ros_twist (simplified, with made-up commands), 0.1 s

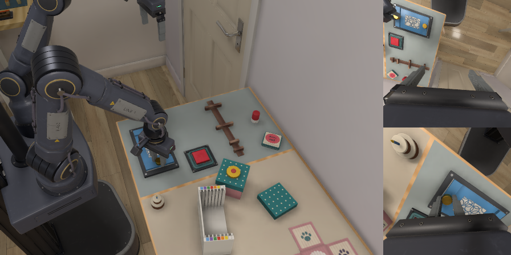R 353 -278 887, 0 0 -100, -45 89 0, 25. L 521 20 1177, 0 0 -100, 0 100 0, 110. Base. Camera 101 -877 1794, 35 55 -76, 84 -54 0

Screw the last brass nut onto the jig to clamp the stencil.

right_twist: {linear: {x: 0.000, y: 0.000, z: 0.000}, angular: {x: 0.00, y: 0.00, z: -1.95}}
right_gripper: {position: 0.000}
left_twist: {linear: {x: 0.000, y: 0.000, z: 0.000}, angular: {x: 0.00, y: 0.00, z: 0.00}}
left_gripper: {position: 0.110}
cmd_vel: {linear: {x: 0.000, y: 0.000}, angular: {z: 0.00}}
